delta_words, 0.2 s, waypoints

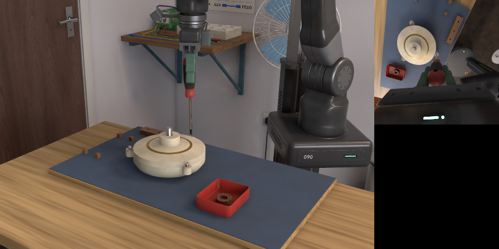R 13 307 1139, 0 100 1, 11 -1 99, 31. Camera 529, 0 36 93, 100 -1 0

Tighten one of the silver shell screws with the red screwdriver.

R down 4 near 1 ccw 21 close 10
